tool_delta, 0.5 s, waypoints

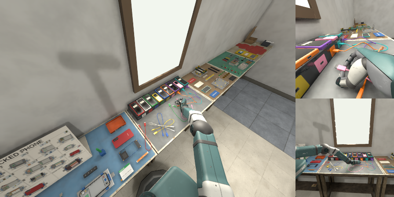R 324 828 669, -41 65 63, 83 -3 56, 11, tips 19 26 106, 18 60 108, 6 43 74. Base. Head 52 50. Camera 826, 0 76 64, 100 0 0

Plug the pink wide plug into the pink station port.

R489494509501499502489t501523490i504480488m500501497 B500500500
